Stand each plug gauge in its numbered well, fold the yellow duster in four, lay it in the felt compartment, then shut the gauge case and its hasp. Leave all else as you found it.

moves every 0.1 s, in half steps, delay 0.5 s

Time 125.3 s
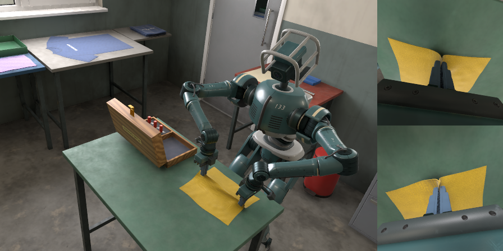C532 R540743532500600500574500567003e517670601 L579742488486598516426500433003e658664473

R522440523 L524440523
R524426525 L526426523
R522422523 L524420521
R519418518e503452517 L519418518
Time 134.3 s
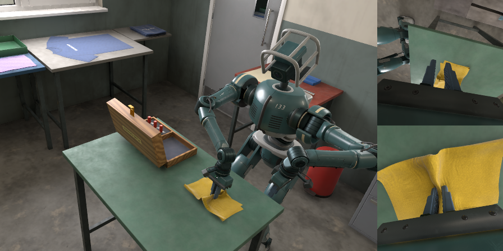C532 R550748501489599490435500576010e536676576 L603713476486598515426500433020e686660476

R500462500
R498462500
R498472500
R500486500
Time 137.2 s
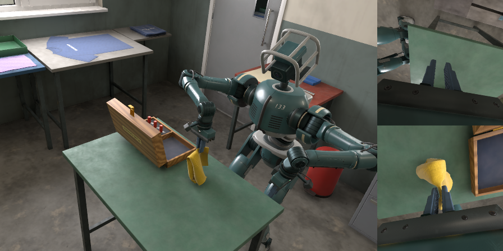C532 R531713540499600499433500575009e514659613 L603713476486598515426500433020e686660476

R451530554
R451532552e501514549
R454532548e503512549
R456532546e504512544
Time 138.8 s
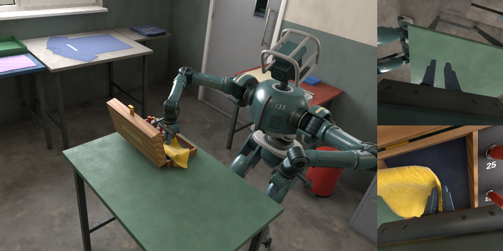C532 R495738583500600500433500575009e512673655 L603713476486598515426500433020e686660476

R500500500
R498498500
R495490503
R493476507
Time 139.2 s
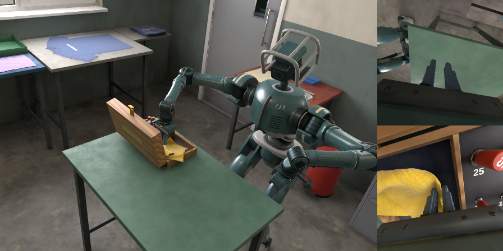C532 R489744590500600500433500575016e513675659 L603713476486598515426500433020e686660476

R491460513
R492444511500500500540
R506430499502500500540e503474505
R521420486502500500540
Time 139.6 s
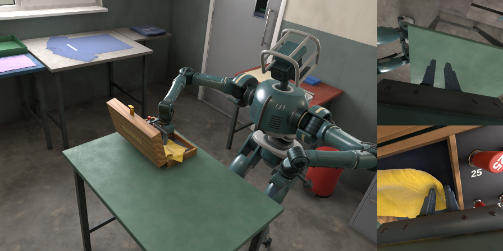C532 R488744590500600500433500575020e513675659 L603713476486598515426500433020e686660476

R530416479500500500540
R533420478500500500540
R526440483500500500539
R516464489
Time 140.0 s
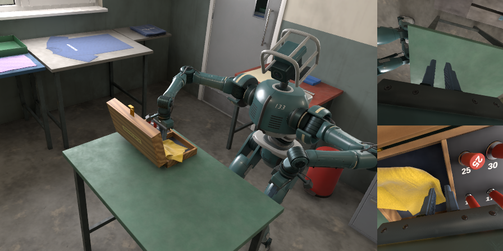C532 R487736592500600500433501575024e514673661 L603713476486598515426500433020e686660476

R507484495
hold
R500500500
hold
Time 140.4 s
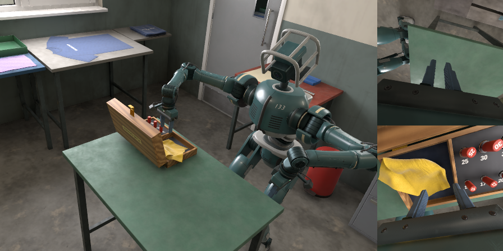C532 R492719589500600500433500574060e514667660 L603713476486598515426500433020e686660476

R500502500500500500493
R508508502500498500500
R518518501500494500472
R535536501500492500500
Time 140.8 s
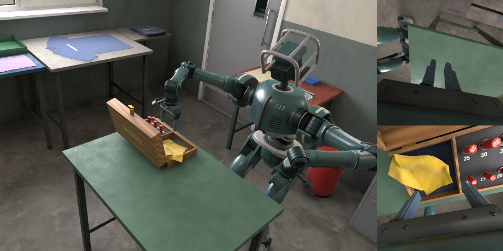C532 R494714587500600500433500574090e514666659 L603713476486598515426500433020e686660476

R549550501500488500460
R557558501500486500460
R561560502500486500466
R555562501500486500500e501508506
R547562501500488498500e498510498
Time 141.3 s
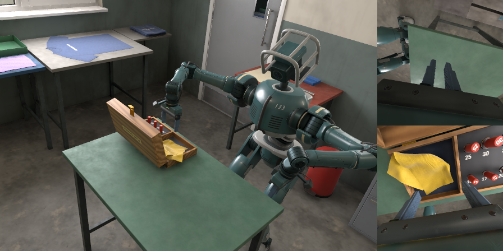C532 R496716587500600500432500573090e514666659 L603713476486598515426500433020e686660476

R531560500500492498500
R516558501500496500500
R506552501
R502544500
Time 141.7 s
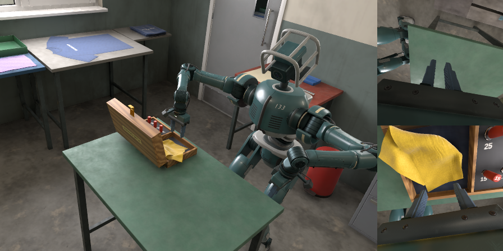C532 R506726587500600500426500567058e514670661 L603713476486598515426500433020e686660476

R500532500
R500522500
R500516500500500500490
R500516500500500498490
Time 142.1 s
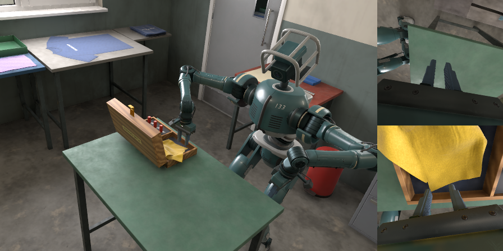C532 R514740588500600500421500562038e514673661 L603713476486598515426500433020e686660476

R500516500500500498490
R498516502502500500490
R498516502502500500490
R499516504502500500490
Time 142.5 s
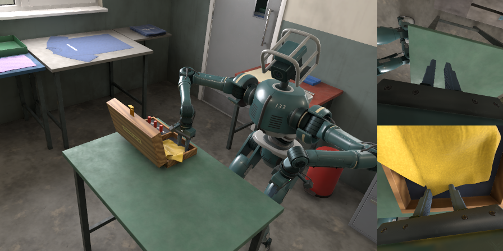C532 R515746588499600500421500562038e514675660 L603713476486598515426500433020e686660476

R497516504500500500490
R497516506502500498491
R497516506502500498493
hold
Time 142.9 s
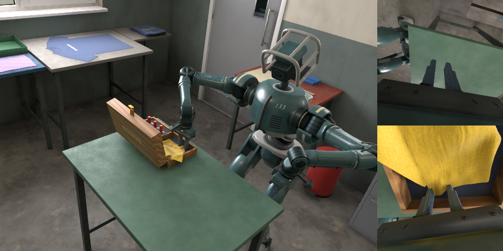C532 R515746587500600500421500562025e513675660 L603713476486598515426500433020e686660476

hold
hold
hold
hold
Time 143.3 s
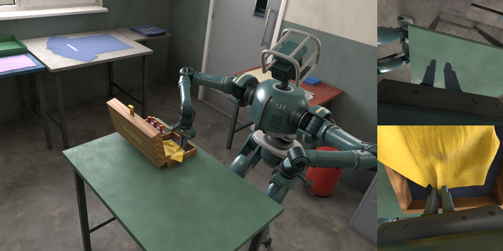C532 R515746587500600499421500562008e513675660 L603713476486598515426500433020e686660476

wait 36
R499514504
R497504504
R496492501
R493470497
R491448492500500500495
R491438492
R491442492
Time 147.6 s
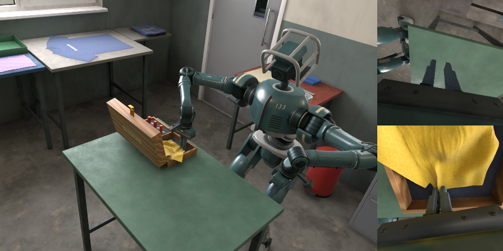C532 R515746587500600499421500561004e513675660 L603713476486598515426500433020e686660476

R491454494e500478492
R495468495
R498482498
hold
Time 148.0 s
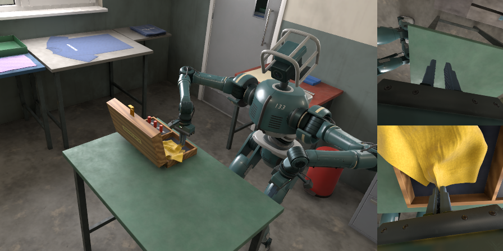C532 R513740587500600500421500562003e513674660 L603713476486598515426500433020e686660476

hold
hold
hold
R501490496500500502500
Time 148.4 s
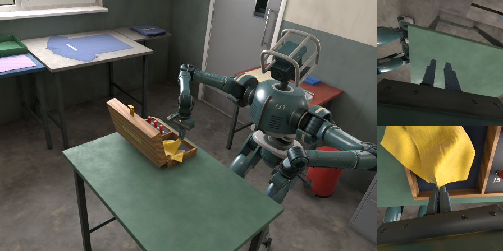C532 R512730585501600500421501561003e513670659 L603713476486598515426500433020e686660476

R500474490497500504500
R502448480495500505500
R503428474495500507500
R504414468492500509500
R505408464490502510500
R505406464490500510500
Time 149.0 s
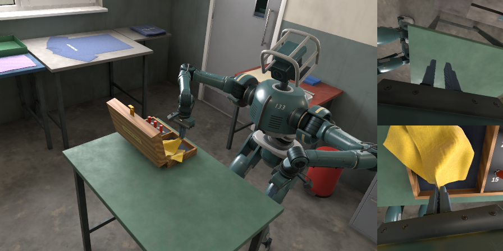C532 R512728585500600499421500561003e513669659 L603713476486598515426500433020e686660476

R505406464492500509500e501456472
R503408464492500509500
R504408460490500510500
R505414454490500510500
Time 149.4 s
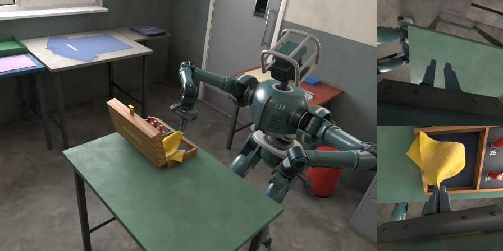C532 R513712579494600494421499562003e513665656 L603713476486598515426500433020e686660476

R502420445488500508500
R500428437488500508500
R500436429488500508500
R499444422486500508500e511464443
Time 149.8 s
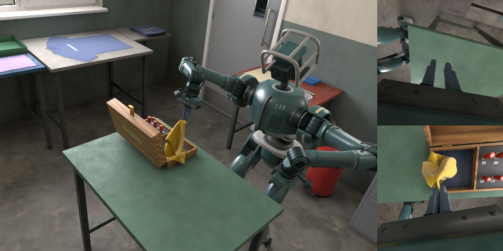C532 R513694572488599489421498562003e513656651 L603713476486598515426500433020e686660476

R498452418487500506500
R496460416487498506500
R495462413485498505500
R495464413485500505500
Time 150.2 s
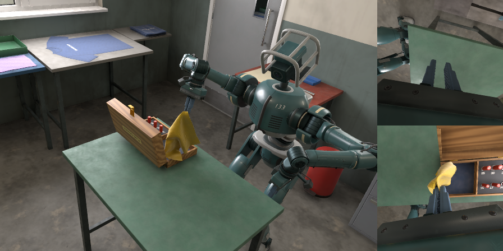C532 R514675559482596480421498562003e514649641 L603713476486598515426500433020e686660476

R496464414485500505500
R497464412487498506500
R497464412487498504500
R496464414487500506500
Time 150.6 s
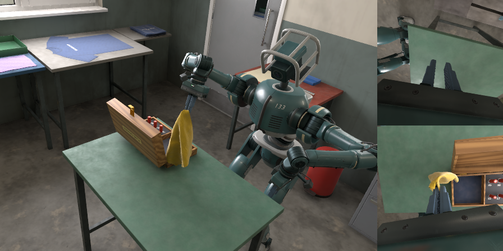C532 R513665542478593471421500561003e517642628 L603713476486598515426500433020e686660476

R496464416485500505500
R496464418485498505500
R497466422487498504500
R497476440491500504500
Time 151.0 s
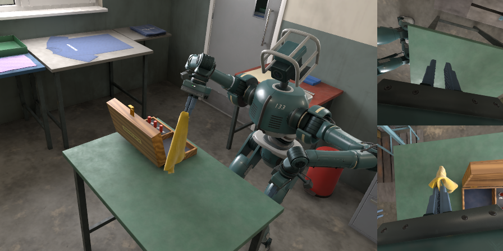C532 R512658523475589462421504561003e521639614 L603713476486598515426500433020e686660476

R497484463493500503500
R497490483
hold
hold
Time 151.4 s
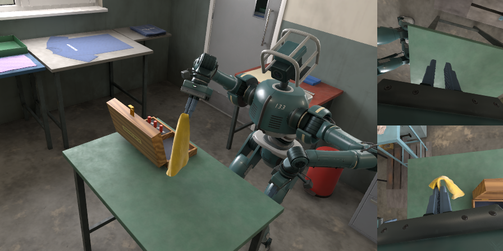C532 R511650505473584453420508560003e529637599 L603713476486598515426500433020e686660476

hold
hold
hold
hold
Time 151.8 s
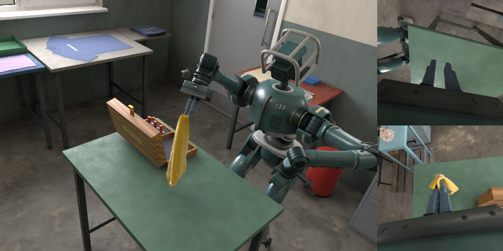C532 R511647498472582450420509559003e535636591 L603713476486598515426500433020e686660476

hold
hold
hold
hold
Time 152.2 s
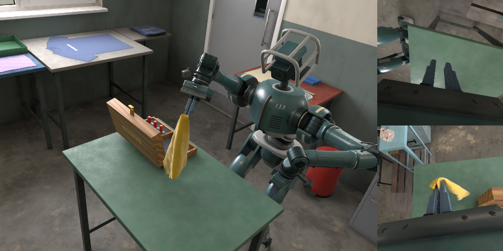C532 R511647498472582450420509559003e535636591 L603713476486598515426500433020e686660476

hold
hold
hold
hold
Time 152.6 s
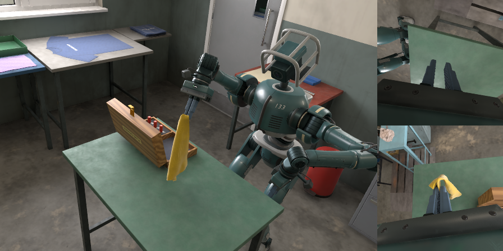C532 R511647498472582450420509559003e535636591 L603713476486598515426500433020e686660476

hold
hold
hold
hold
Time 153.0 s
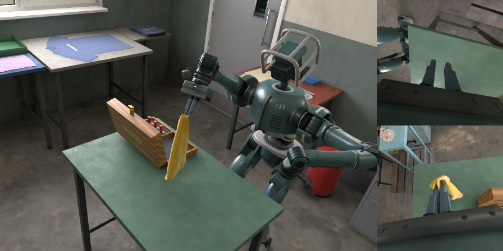C532 R511647498472582450420509559003e535636591 L603713476486598515426500433020e686660476

hold
hold
hold
hold
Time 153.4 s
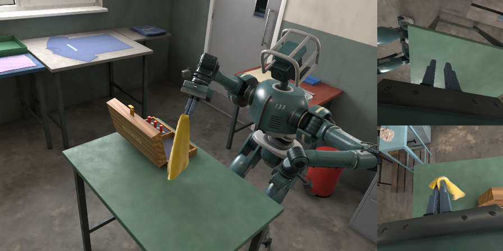C532 R511647498472582450420509559003e535636591 L603713476486598515426500433020e686660476

hold
hold
hold
hold
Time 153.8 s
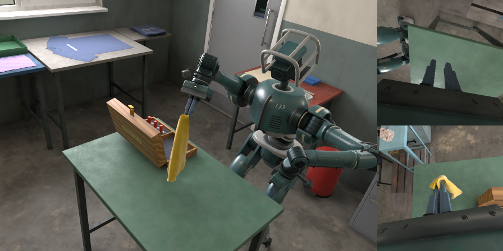C532 R511647498472582450420509559003e535636591 L603713476486598515426500433020e686660476

hold
hold
hold
hold
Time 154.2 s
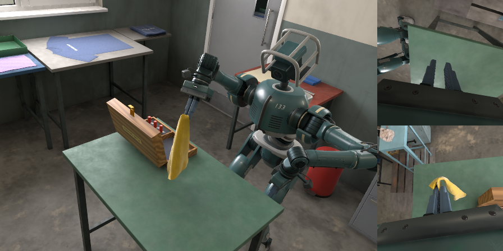C532 R511647498472582450420509559003e535636591 L603713476486598515426500433020e686660476

hold
hold
hold
hold
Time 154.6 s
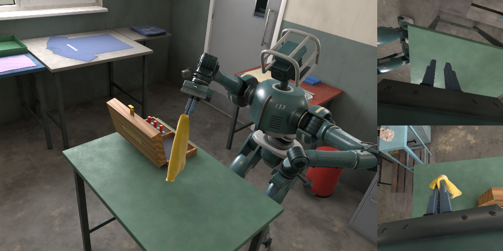C532 R511647498472582450420509559003e535636591 L603713476486598515426500433020e686660476

hold
hold
hold
hold
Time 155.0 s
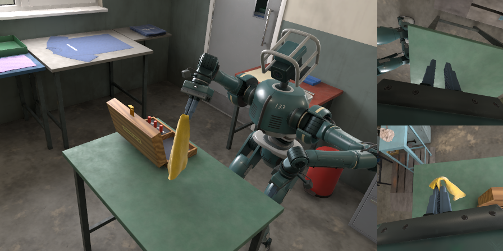C532 R511647498472582450420509559003e535636591 L603713476486598515426500433020e686660476

hold
hold
hold
hold
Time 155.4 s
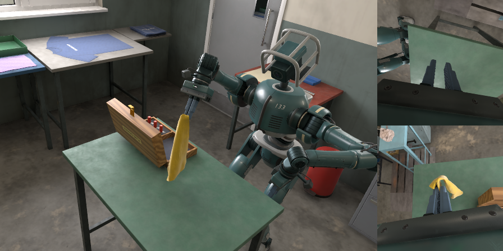C532 R511647498472582450420509559003e535636591 L603713476486598515426500433020e686660476

hold
hold
hold
hold
